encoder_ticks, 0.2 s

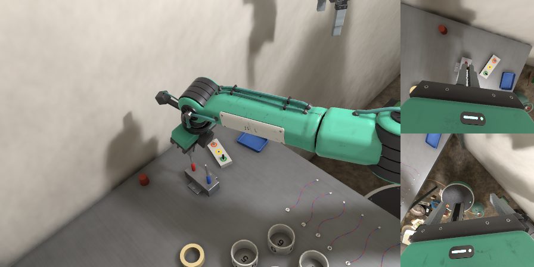R joints -27 133 44 124 -54 77 -125, 435 -249 299, 0 0 -100, 0 -100 0, 110. L joints 94 -1 -106 38 107 -66 -10, 824 -26 123, 21 -21 -95, -72 -70 -1, 5. Torso joints 639. Camera 764 568 818, 3 -68 -73, -99 7 -11
1744,3556,2544,3458,1433,2920,627,110,3117,2040,844,2477,3271,1298,1938,5,639

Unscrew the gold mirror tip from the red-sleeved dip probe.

1744,3555,2543,3458,1433,2920,626,110,3147,2032,775,2520,3254,1324,2247,0,639
